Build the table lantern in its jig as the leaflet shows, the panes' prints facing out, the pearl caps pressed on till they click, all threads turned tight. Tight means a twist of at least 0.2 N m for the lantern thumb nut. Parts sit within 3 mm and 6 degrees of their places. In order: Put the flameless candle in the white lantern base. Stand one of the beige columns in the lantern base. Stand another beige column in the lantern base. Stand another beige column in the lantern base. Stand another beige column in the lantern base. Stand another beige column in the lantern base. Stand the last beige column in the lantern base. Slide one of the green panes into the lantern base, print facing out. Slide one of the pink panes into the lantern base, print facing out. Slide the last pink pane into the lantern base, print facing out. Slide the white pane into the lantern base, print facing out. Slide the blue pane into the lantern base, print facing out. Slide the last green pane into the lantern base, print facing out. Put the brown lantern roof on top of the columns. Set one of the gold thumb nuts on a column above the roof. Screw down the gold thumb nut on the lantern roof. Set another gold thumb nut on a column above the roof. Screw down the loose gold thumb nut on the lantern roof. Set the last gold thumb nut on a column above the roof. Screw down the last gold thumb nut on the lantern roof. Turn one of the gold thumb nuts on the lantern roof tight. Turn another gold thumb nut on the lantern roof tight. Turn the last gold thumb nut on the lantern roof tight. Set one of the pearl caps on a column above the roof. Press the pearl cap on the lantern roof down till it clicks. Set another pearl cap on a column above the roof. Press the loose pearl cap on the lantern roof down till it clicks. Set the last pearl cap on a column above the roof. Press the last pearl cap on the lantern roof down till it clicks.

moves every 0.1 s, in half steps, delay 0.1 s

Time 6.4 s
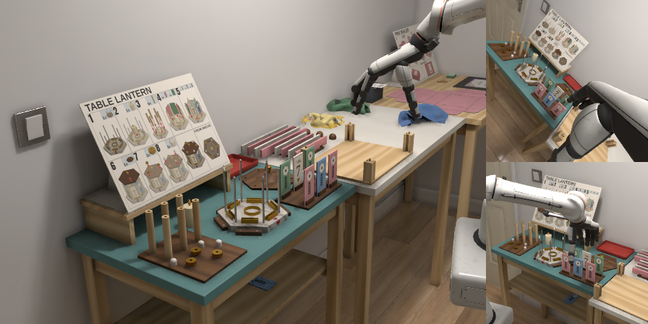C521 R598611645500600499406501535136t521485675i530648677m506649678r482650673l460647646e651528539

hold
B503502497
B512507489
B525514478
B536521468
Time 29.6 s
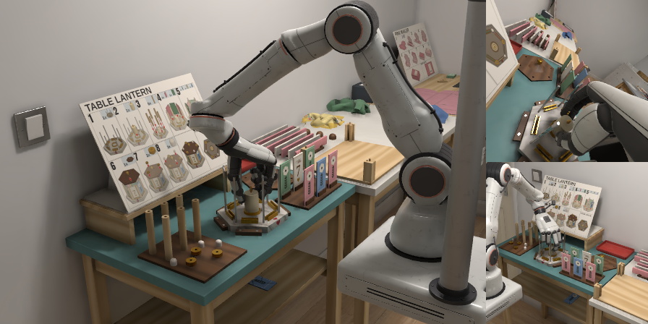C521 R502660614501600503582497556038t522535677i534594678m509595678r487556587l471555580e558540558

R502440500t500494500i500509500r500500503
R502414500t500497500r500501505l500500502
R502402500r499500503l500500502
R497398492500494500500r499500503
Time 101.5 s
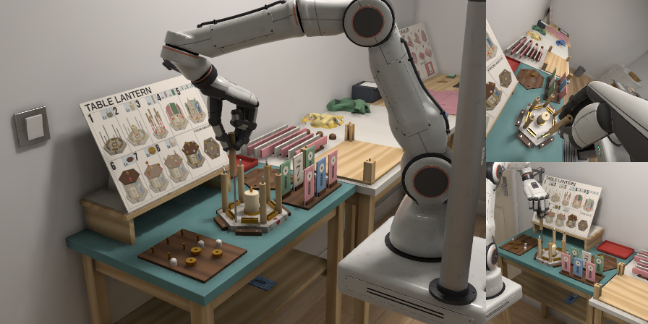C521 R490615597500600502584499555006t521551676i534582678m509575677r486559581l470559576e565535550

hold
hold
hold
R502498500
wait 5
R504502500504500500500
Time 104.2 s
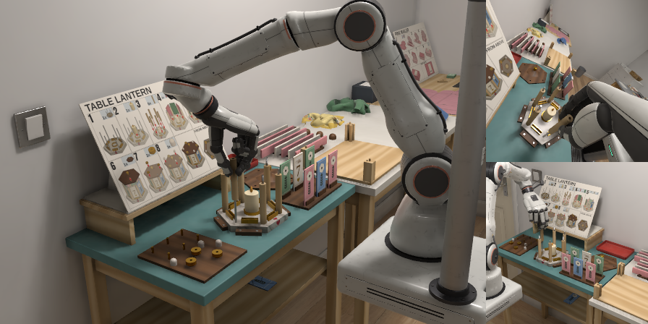C521 R491636598502600505584496555006t521551676i534582678m509575677r486559581l470559576e560538551

R502556500
R504530500
R504512500
R502504500
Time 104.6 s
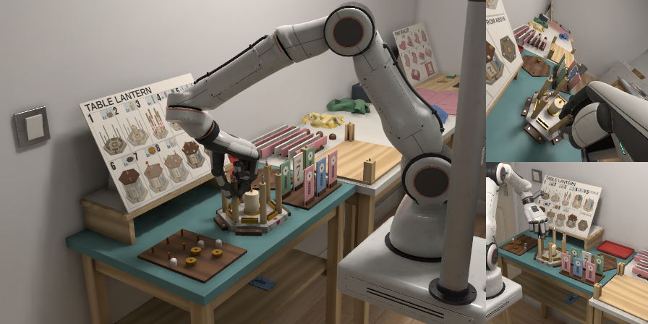C521 R491650597501600505584497555006t521551676i534583678m509575677r486559581l470559576e556540552

hold
hold
Rt500503499i499498499l500500501
R502498500500498500500t499500500i500499500m500499500l500500501
Rt500499500i500501500m500501500l501500500
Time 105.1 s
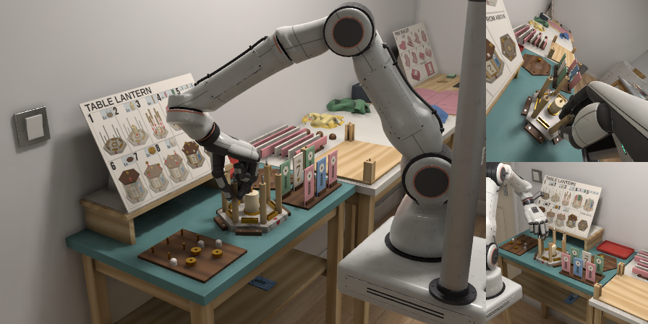C521 R491650597501600504584497555006t521551676i534583678m509575677r486559581l469559576e555540552

R502498500500498500500t500498500i500502500m500502500l501500500
R502498500500496500500t500498500i500502500m500503500
Rt500497500i500503500m500504500
Rt501491500i500508500m500515500r500498503l500499502
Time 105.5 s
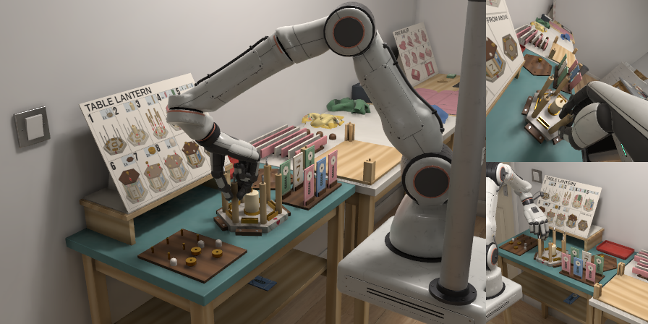C521 R491650597501600504582497557010t520549676i534585678m509577677r486559581l469559576e556540552

Rt501492501i499506500r500496505
Rt501495501r500499508l500499502
Rm500503501r500500506l500500502
Rr500500504l500500502
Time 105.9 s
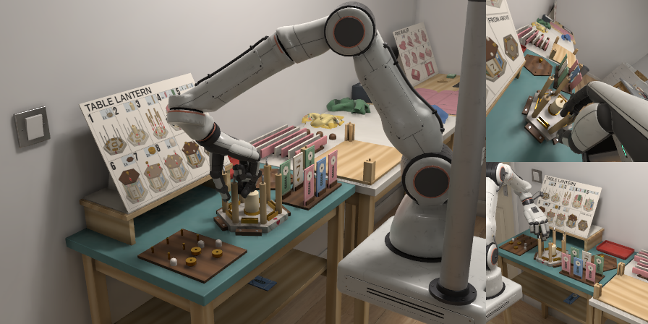C521 R491650597501600504582497557029t521541677i534592678m509591677r486556588l469558579e556540552

R502490500r500500503l500500502e502490500
R502476500r500500503l500500502e502476500
R504462500l500500502e502464500
R504452500r500501502e504458498
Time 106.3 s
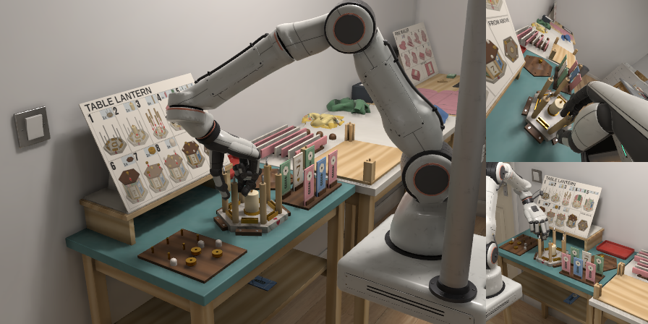C521 R491648597501600504582497557029t521541677i533592678m509592678r486557591l469558581e556538552

R502448500l501499501e504456498
R502450500l501499501e502456500
R502454500e502456500
R502458500l500499501e500458500
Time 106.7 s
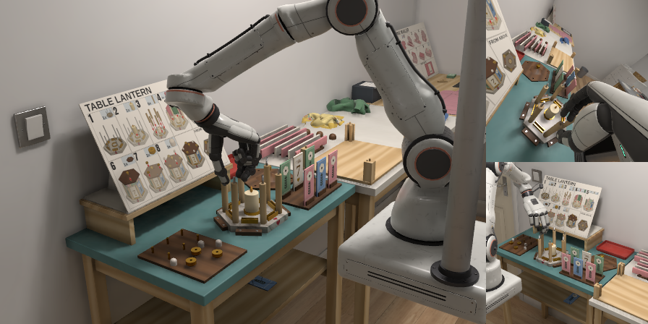C521 R491637597501600504582497557029t521541677i533592678m509592678r486557593l469557583e556528552

R504456500e502458500
R504458500l501499501e502458500
R502460500e500460500
R502462500e498460500
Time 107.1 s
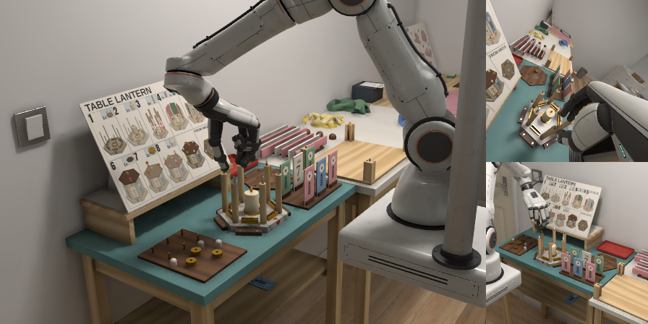C521 R491627597501600504582497557029t521541677i533592678m509592678r486557594l470556584e556517552

R502470500e496462500
hold
hold
hold
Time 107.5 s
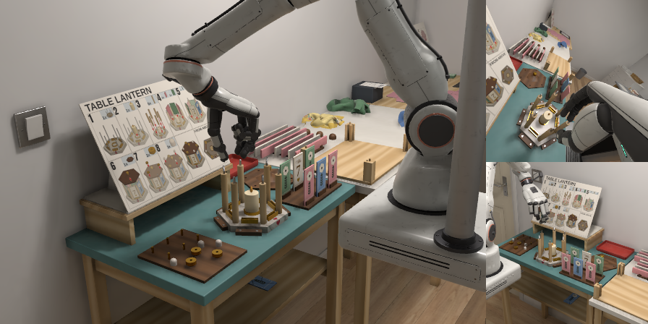C521 R491622597501600504582497557029t521541677i533592678m509592678r486557594l470555584e556512552

hold
hold
R517490519500486500500
R531486540500472500500
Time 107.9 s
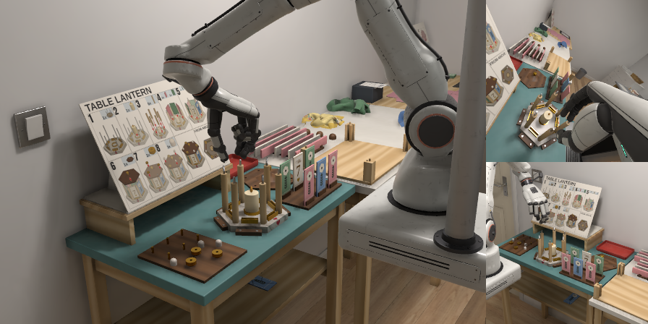C521 R491622597501600504582497557029t521541677i533592678m509592678r486557594l470555584e556512552

R550490561498458500500
R563500580498446498500
R568502589500440498500
R570502589500436500500
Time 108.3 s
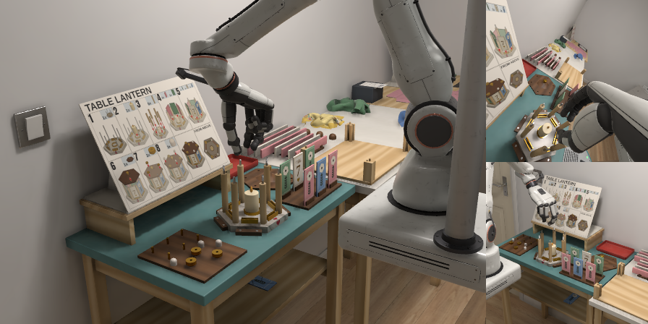C521 R500621610501600503561497579029t521541677i533592678m509592678r486557594l470555584e569506552

R570502587500436500500
R570504587502438500500
R568504587504440500500
R565502581502444500500
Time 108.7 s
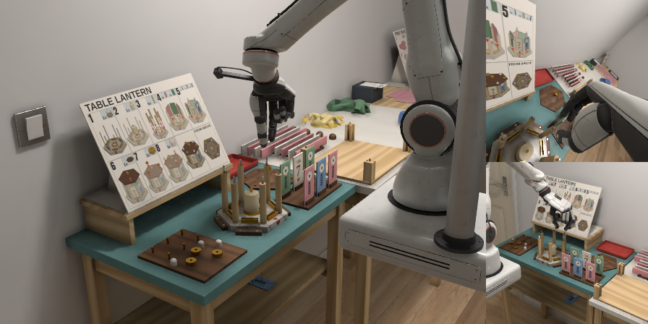C521 R516623631500600500511500599029t521541677i533592678m509592678r486557594l470555584e590501550

R554502566502454500500
R541500549504466500500
R533500540504472500500
R532498538502474500500
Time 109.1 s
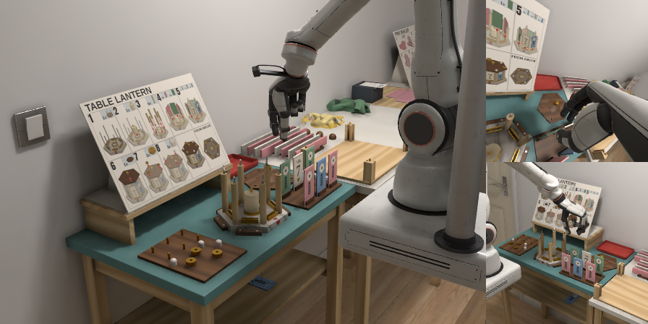C521 R525624643501600499480501598029t521541677i533592678m509592678r486557594l470555584e593500549

R530498536502476500500
R524498530502482502500
R520500523502486502500
R518500523502486500500
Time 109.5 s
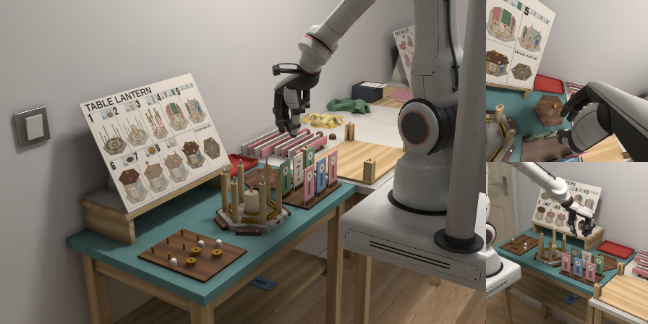C521 R531625651500600500462500592029t521541677i533592678m509592678r486557594l470555584e594501552

R518500523500486500500
R519500521500486500500
R519498521502484500500
R517500519500484500500
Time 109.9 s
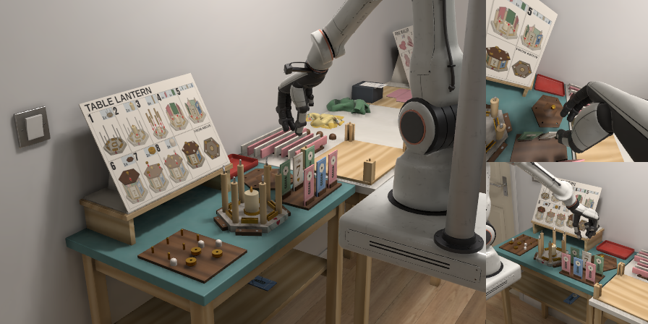C521 R535625656500600500453500588029t521541677i533592678m509592678r486557594l470555584e594501554

R519502521500484500500
R520502527500482500500
R522502530500480500500
R524504530500478500500
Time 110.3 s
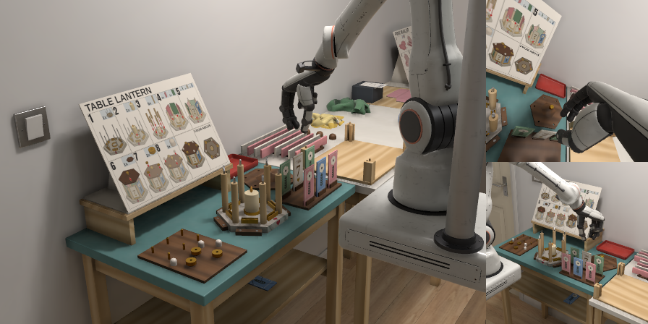C521 R539626662501600499440501580029t521541677i533592678m509592678r486557594l470555584e593502560

R524506530500476500500
R524506532500478502500
R528524536500476502500
R531552540500472500500
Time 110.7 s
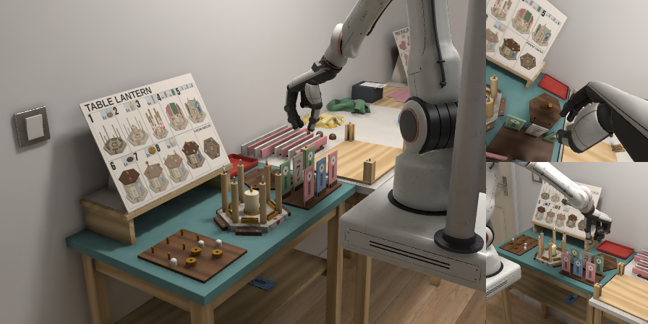C521 R544627669500600499427501568029t521541677i533592678m509592678r486557594l470555584e593505570

R526566532500476500500
R513560515
R504538502502498500500
R502516498
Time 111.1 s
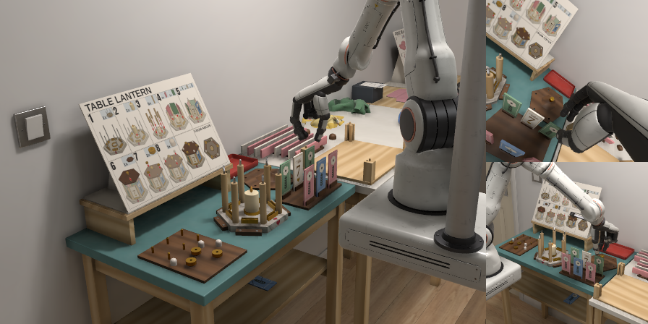C521 R548640675500600498418501558029t521541677i533592678m509592678r486557594l470555584e592510583

hold
hold
hold
hold
